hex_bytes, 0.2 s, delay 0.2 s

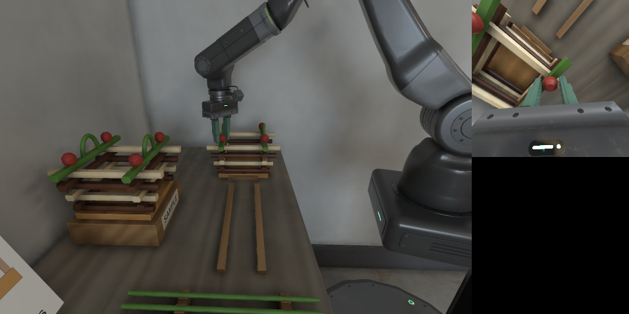R -49 254 741, 0 100 0, -72 0 -70, 32. Base. Camera 397, -1 40 92, 100 1 0

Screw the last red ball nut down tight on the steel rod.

80280580280080B800DFA800800800
